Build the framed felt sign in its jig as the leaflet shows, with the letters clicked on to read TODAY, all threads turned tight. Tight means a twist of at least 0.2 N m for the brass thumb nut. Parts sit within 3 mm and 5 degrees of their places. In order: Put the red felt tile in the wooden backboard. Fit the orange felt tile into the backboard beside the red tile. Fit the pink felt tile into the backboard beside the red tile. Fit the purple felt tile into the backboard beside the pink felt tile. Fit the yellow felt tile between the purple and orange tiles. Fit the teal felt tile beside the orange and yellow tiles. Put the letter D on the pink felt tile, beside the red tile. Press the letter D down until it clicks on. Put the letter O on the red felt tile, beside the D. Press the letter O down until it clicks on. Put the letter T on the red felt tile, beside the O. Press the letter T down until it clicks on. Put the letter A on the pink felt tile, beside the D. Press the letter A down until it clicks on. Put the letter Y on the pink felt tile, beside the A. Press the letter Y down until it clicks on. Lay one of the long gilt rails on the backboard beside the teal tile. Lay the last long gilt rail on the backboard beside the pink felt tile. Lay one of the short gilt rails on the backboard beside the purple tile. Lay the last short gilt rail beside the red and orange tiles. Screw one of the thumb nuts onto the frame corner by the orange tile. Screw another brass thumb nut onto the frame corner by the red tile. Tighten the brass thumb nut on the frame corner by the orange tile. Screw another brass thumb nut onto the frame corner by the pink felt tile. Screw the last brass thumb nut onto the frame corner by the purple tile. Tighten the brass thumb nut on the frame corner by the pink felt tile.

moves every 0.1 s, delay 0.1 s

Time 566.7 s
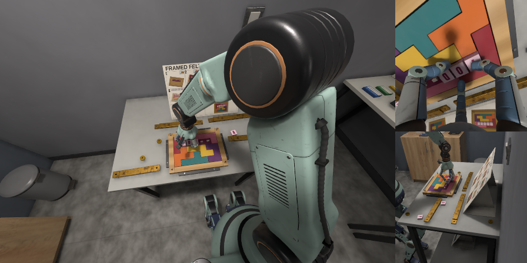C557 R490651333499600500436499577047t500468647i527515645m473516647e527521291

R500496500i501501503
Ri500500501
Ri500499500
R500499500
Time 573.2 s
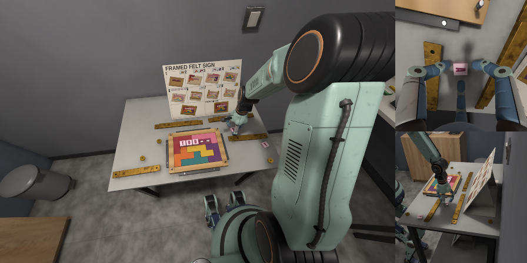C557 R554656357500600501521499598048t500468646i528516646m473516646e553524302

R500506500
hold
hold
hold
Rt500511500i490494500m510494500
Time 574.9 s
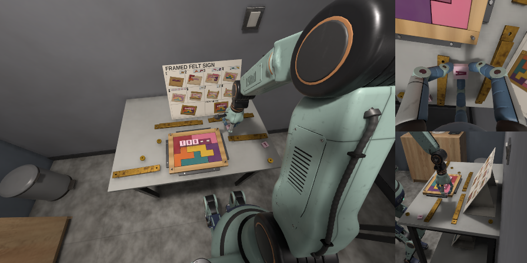C557 R543645352500600501525499597031t500476646i521512646m481511645e549518294

R442497474500507501500t500507497i492493496m506497497
R444502475499506501500t500508497i491493496
R446505476499506501500
R457509480499505501500
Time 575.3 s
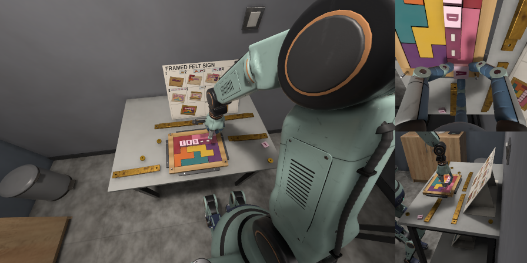C557 R518644340501600501534499594030t500476646i521512646m482511645e541515288

R473513488499503501500i491492496
R485514494
R494510498t500506498i493493497m504497499
R499505500t500505498i495494497m502498499
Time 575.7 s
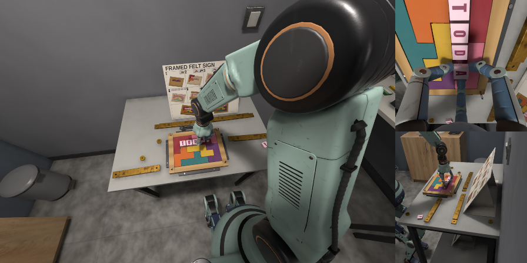C557 R508649336500600500538500592030t500476646i521512646m482511645e535517289

R501503500
R501502500m502498499
R500501500
hold
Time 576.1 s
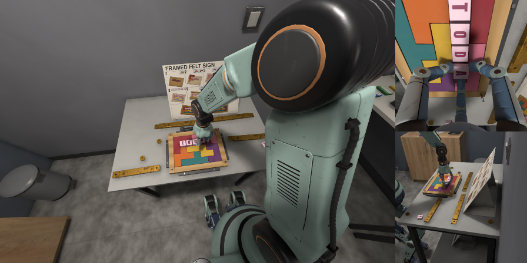C557 R508650336500600500538500593031t500476646i521512646m481511645e535518290

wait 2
R500502500
R500504499500498500500
R500505499
R500505500
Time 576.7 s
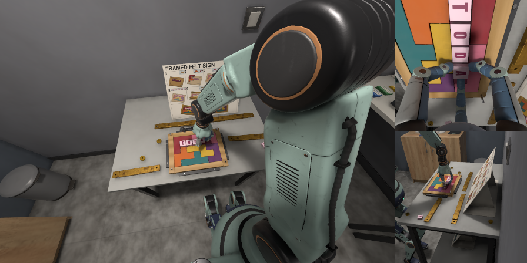C557 R508651335500600500537500593031t500476646i521512646m481511645e534518290

R500505500
R500504500
Rm502499500
R500501500
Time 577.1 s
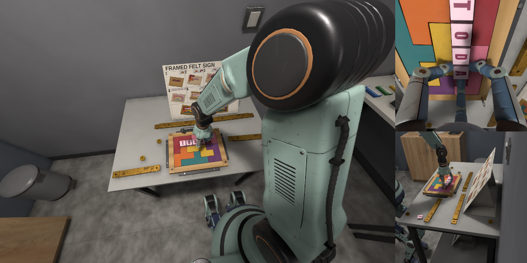C557 R508653335500600500536500593031t500476646i521512646m481511645e534519292

hold
hold
Rt500503499i497497499m501499500
R500500500t500499500i499500500m499500500
Rt500498500i502501500m498501500
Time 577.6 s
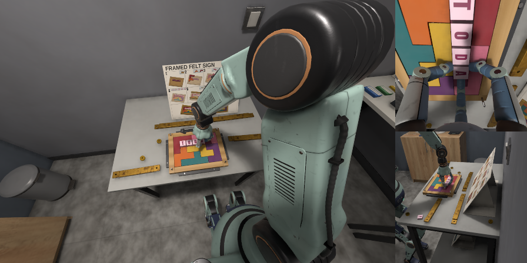C557 R508653335500600500536500593032t500475646i521512646m481511646e534519292

Rt500496500i504502500m496502500
Rt500495500i505502500m493504500
Rt500495500i504502500m491505501
Rm490506501
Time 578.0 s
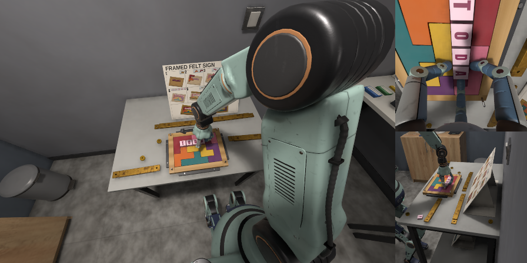C557 R508653335500600500536500593039t500470646i525514646m479512645e534519292

Rm490506502
R501499500m489507503
R501496500m489507503
R501494500m490507503
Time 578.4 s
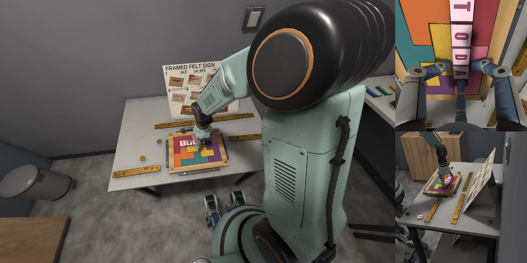C557 R508652335500600500536500593046t500468646i527515646m473515645e534519291

R501491500i501501501
R495492499m502499500
R486496498m505496499
R481499498m506496499
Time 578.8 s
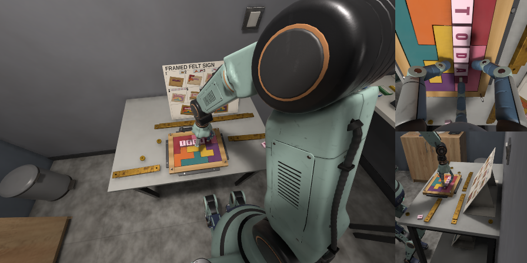C557 R506649335500600500536500593051t500468646i528516647m468519647e534518289

R483500497
R489503498
R495507499
R499509500
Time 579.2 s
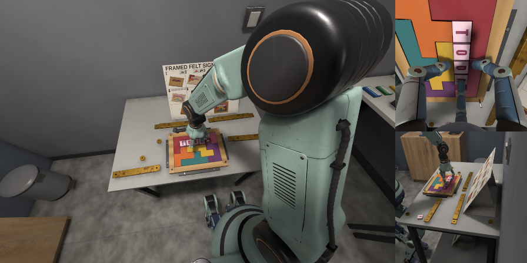C557 R500650334500600500536500593048t500468646i528516647m472516646e531519290

R500510500
R499507500m500500502
R499499500500500501500
R499496499m500501503
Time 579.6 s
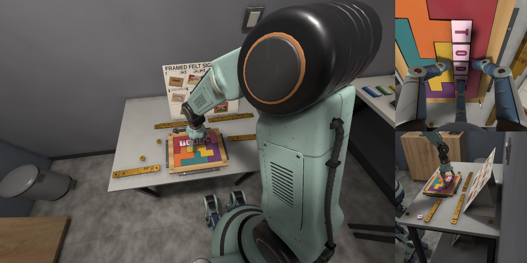C557 R500650334501600501536499593048t500468646i528516647m472515645e531519291

R500497499
hold
Rm500500499
hold
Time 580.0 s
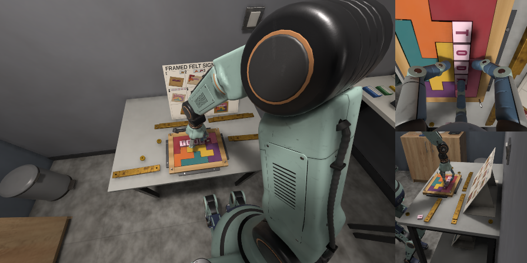C557 R500649334500600501536499593048t500468646i528516647m472516647e531519290

R503495500
R509488500
R521486500500499500500
R538489499500497500500
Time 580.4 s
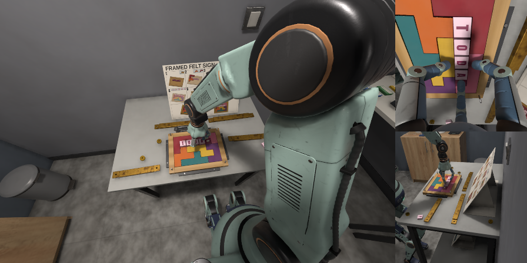C557 R503646334500600501536499593048t500468646i528516647m473516646e533517288

R551493499500496500500
R557496500500496500500
R559499500500496499500
R560500499500496499500
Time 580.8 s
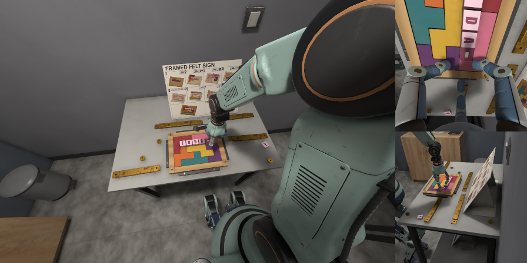C557 R525643334499600501531500595048t500468646i528516647m472516646e542512283

R561500499500496499500
R561500499500496498500
R560501499500495498500
R561501500500495499500
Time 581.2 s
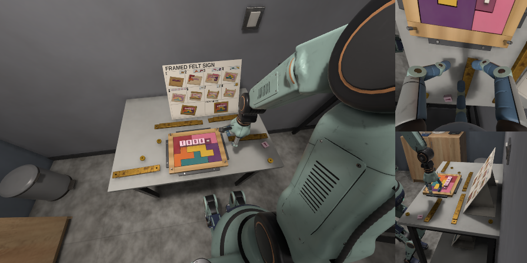C557 R555643333499600501523500597048t500468646i528516647m472516646e553510281

R561501500500496499500
R561501500500496498500
R559503499500496498500
R554508499499496499500
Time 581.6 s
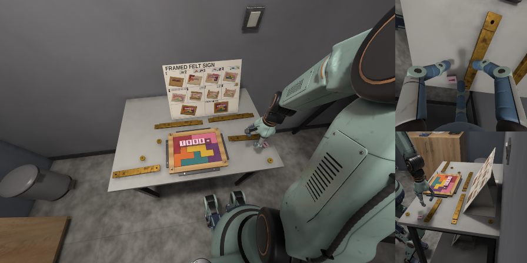C557 R578644333499600501518499598048t500468646i528516647m472516646e559511282

R542512500500497499500
R526516500
R512514500
hold
